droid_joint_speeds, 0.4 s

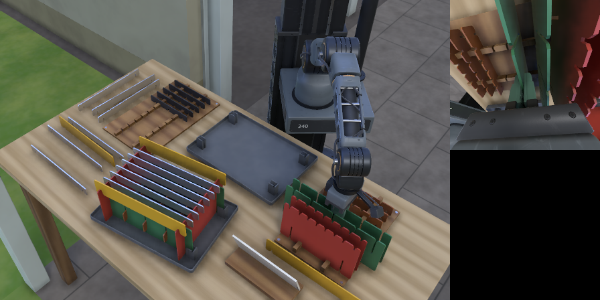R joints 2 48 62 0 71 -51, 644 -23 910, 0 0 -100, 75 -66 0, 3. Torso joints 429. Base. Camera 1446 -340 1952, -70 1 -71, 1 100 0

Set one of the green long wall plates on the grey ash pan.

[0.00, -0.05, -0.03, 0.00, 0.07, 0.00, 1.00, 0.000, 0.000, 0.000, 0.000]
